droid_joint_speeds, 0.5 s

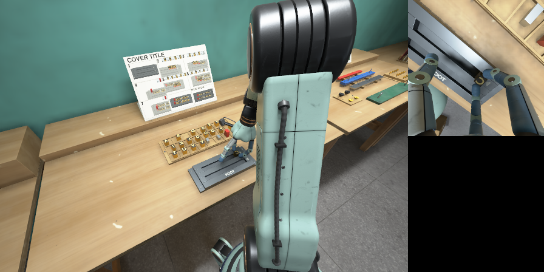R joints 59 13 118 22 53 32, 213 -299 41, 6 19 -98, -26 -95 -20, 68, tips 0 -82 147, 19 12 148, -19 11 148. Torso joints 204. Base. Camera 27 146 577, 45 -57 -69, -78 -62 0

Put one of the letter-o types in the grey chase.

[-0.07, -0.04, -0.37, -0.09, 0.37, 0.18, 0.50, 0.000, 0.000, 0.000, -0.003, -0.004, 0.000, -0.006, 0.004, -0.002, 0.000, 0.000, 0.000, 0.000]
